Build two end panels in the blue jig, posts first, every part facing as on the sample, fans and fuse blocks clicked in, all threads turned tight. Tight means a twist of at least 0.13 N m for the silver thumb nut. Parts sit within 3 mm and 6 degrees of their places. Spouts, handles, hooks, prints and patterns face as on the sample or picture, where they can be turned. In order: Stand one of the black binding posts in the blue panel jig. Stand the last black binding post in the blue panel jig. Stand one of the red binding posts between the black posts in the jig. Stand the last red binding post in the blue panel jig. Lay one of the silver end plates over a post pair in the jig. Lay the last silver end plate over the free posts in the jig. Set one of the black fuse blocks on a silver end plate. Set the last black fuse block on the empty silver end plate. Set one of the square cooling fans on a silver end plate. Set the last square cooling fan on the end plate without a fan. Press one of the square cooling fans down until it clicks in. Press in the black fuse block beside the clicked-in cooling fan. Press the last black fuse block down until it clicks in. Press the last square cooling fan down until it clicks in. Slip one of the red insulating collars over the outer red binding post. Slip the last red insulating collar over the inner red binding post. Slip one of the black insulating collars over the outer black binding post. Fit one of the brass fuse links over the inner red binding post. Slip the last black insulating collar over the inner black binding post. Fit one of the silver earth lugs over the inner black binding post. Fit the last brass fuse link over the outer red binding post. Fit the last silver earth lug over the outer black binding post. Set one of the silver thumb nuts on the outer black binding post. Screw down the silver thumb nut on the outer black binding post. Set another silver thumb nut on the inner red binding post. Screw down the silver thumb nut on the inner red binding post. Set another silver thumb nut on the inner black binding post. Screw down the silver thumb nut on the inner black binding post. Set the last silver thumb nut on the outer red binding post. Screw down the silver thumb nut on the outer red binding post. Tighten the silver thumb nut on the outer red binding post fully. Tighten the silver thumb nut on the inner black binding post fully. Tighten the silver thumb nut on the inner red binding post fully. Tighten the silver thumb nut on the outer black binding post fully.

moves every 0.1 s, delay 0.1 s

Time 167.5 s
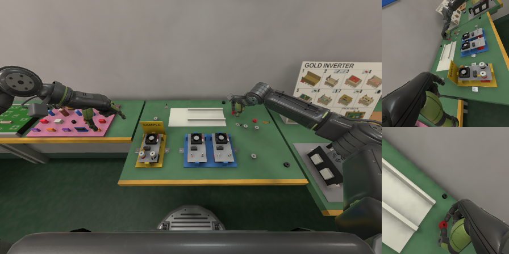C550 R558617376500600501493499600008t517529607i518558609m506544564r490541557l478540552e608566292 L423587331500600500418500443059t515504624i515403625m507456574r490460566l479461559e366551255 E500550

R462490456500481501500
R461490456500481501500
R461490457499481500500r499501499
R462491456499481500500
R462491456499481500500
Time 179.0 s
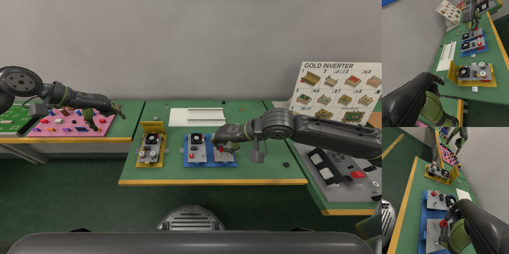C549 R529607315500600501414499551006t518531607i518561609m507545563r490542556l478541551e621560276 L423587332500600500418500443059t515504624i515403625m507456574r490460566l479461559e367551256 E500550

R500501498
hold
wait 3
R501500500
hold
hold
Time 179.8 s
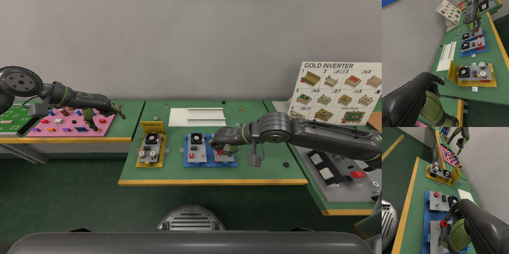C549 R528609313499600500414499551006t518531607i518561609m507545563r490542556l478541551e621561277 L423587331500600500418500443059t515504624i515403625m507456574r490460566l479461559e366551256 E500550

hold
R501500499
R502502499
R502504499
R501505499
R500507499
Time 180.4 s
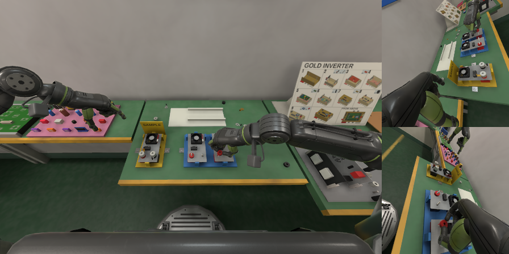C549 R528610313499600500414499551006t518531607i518561609m507545563r490542556l478541551e621561276 L423587331500600500418500443059t515504624i515403625m507456574r490460566l479461559e366551256 E500550

R500510499
R501510499
R501507499
R500503500
hold
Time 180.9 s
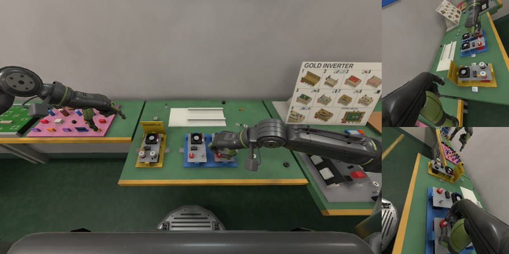C549 R528615313499600500414499551006t518531607i518561609m507545563r490542556l478541551e621563276 L423587331500600500418500443059t515504624i515403625m507456574r490460566l479461559e366551256 E500550

hold
hold
R501499499t500502499i501496498
Rt500499500i500499500
Rt500498500i500502500
Rt500495501i499505500
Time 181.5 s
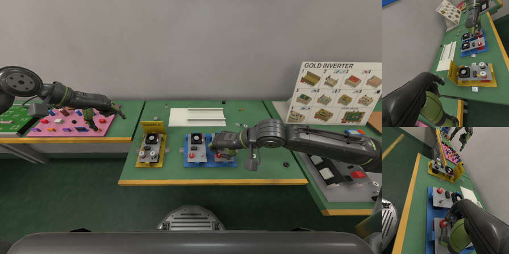C549 R528615313499600500414499551007t518531607i518560609m507545563r490542556l478541551e621564276 L423587331500600500418500443059t515504624i515403625m507456574r490460566l479461559e366551256 E500550

Rt500493500i499510500m500499503r500499502l500499502
Rt499495499i499508499m500499506r501497503l500499504
Rm500500507r500499506l500499503
Ri500501499m500500506l501499505
Rm500500505r500500503l501499504
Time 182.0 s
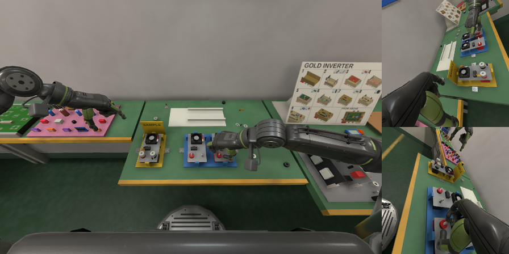C549 R528615313499600500414499551018t517524606i517570608m507544568r490540560l478540554e621564276 L423587331500600500418500443059t515504624i515403625m507456574r490460566l479461559e366551256 E500550

Rm500500504r500500502l501499504
R502494499500499501500r500500502
R506485499500497501500r500500502
R518482498500492500500r500500502
R535486496500485499500r500500502
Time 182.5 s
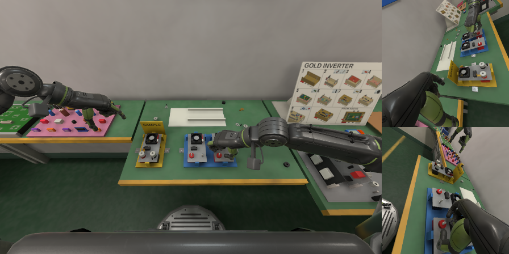C549 R529612313498600500413498550018t517524606i517570607m507544574r490540564l479539559e622562275 L423587331500600500418500443059t515504624i515403625m507456574r490460566l479461559e366551256 E500550

R548491495500480499500
R554494495501477500500
R555497495500476500500
R555499494500476500500
R555499494500475500500
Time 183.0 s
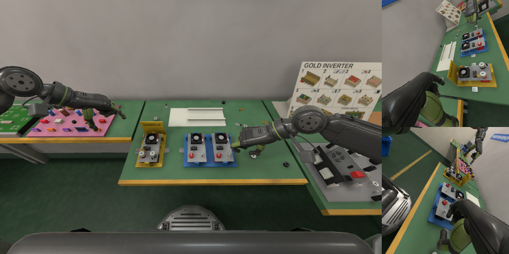C549 R553608311500600501401500516018t517524606i517570607m507544574r490540566l479539559e630555257 L423587332500600500418500443059t515504624i515403625m507456574r490460566l479461559e366551256 E500550

R555500494500475500500
R555502494500475499500
R555504495500475499500
R552508495499477499500
R546515495499480498500
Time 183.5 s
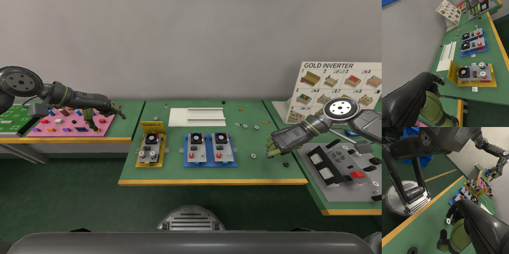C549 R582608308499600502404499472018t517524606i517570607m507544574r490540566l479539559e631554249 L423587332500600500418500443059t515504624i515403625m507456574r490460566l479461559e366551256 E500550

R533519497499485498500
R518519498500492499500
R506513499500497499500
R501506499
hold
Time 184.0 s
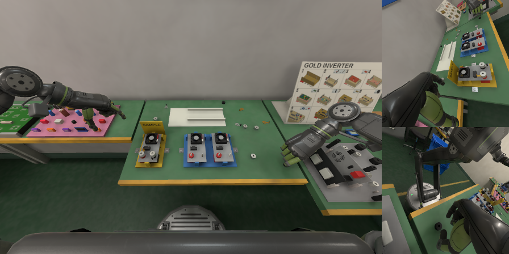C549 R597617306500600501413500451018t517524606i517570607m507544574r490540566l479539559e631555250 L423587332500600500418500443059t515504624i515403625m507456574r490460566l479461559e366551256 E500550

hold
hold
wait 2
R499499500
hold
hold
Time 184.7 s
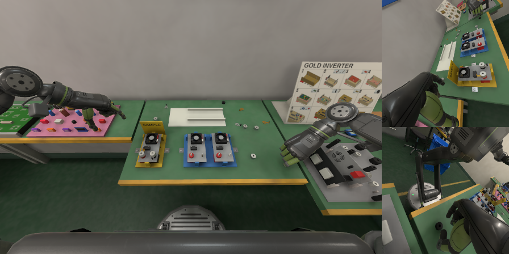C549 R597617306500600501413501451018t517524606i517570607m507544574r490540566l479539559e631555251 L423587332500600500418500443059t515504624i515403625m507456574r490460566l479461559e366551256 E500550

hold
R499507499
R500515499
R500515499
R500511499e500499503
R500506500
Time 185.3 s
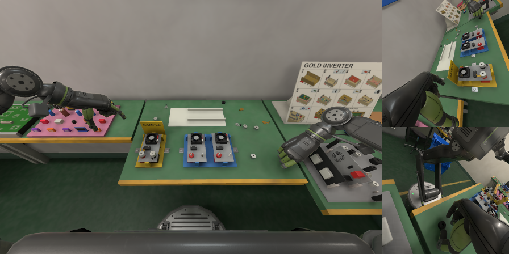C549 R597622306500600501413501451018t517524606i517570607m507544574r490540566l479539559e631556251 L423587332500600500418500443059t515504624i515403625m507456574r490460566l479461559e366551256 E500550

R500501500
hold
hold
Rt501505500i501495500
hold
hold
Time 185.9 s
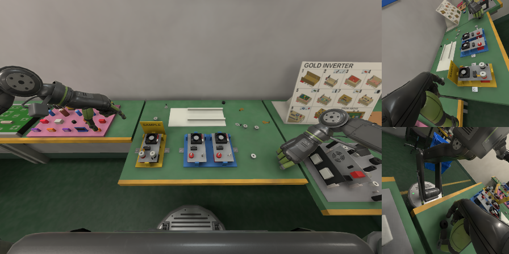C549 R597624306500600501413501451017t517525606i517569607m507544574r490540566l479539559e631556252 L423587332500600500418500443059t515504624i515403625m507456574r490460566l479461559e366551256 E500550

Ri500495500
Rt500501500
Rt500502500i500495500
Rt500503500i501495500
Rt500504500i501495500
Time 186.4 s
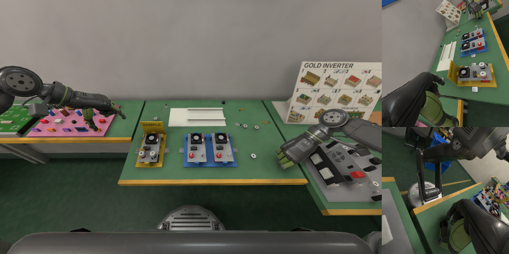C549 R597624306500600501413501451008t518530606i518561608m507544574r490540566l479539559e631556252 L423587332500600500418500443059t515504624i515403625m507456574r490460566l479461559e366551256 E500550

Rt500501499i500499499
Rt500504498i500497498m500500498r500500498l500501498
Rt501505497i501496497m500500497r500500497l501500497
Rm500500497l501500497
Rt500506497i501494497m500500497r500500497l501500497
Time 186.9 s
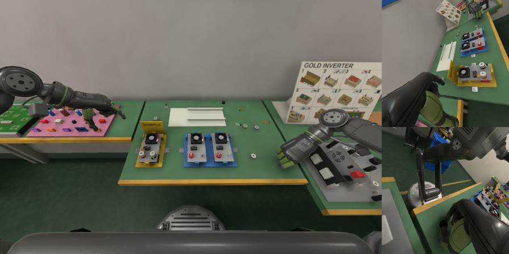C549 R597623306500600501413501451007t518531607i518561608m507544572r490540564l479539558e631556252 L423587332500600500418500443059t515504624i515403625m507456574r490460566l479461559e366551256 E500550

Rm500500497r500500497
Rm500500497l500500498
R500499500t500505497m500500497r500500497l500500498
R499495500500499500500
R497489500m500500497r500501497l500501498
